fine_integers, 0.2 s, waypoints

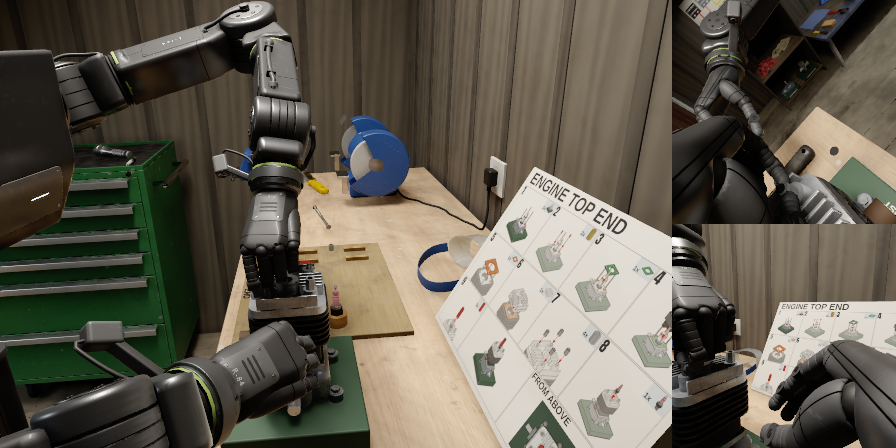R 481 -98 175, -18 76 -63, 79 49 36, 11, tips 13 27 105, 18 51 105, 3 51 105, -10 52 102, -23 53 92. L 442 8 187, 0 2 -100, -10 99 2, 1, tips 15 -28 90, 15 -46 92, 6 -37 54, -8 -34 50, -18 -33 45. Base. Camera 625 -479 462, -18 92 -35, 98 18 -4
48147,-9844,17509,-10080,-22181,-9240,1081,1266,2743,10454,1760,5087,10537,343,5080,10515,-1045,5150,10238,-2323,5314,9161,44195,781,18708,1582,-31370,-300,101,1505,-2799,9023,1545,-4641,9228,552,-3679,5402,-814,-3404,4950,-1770,-3320,4477,0,0,0

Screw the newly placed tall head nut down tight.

48142,-9940,17494,-10163,-22120,-9204,1085,1270,2738,10458,1758,5146,10579,344,5085,10520,-1047,5144,10240,-2307,5347,9155,44012,701,18753,-7342,-30536,-134,0,1572,-3457,8650,1715,-3758,8725,550,-3725,5322,-821,-3459,4865,-1751,-3364,4390,2,4,-2
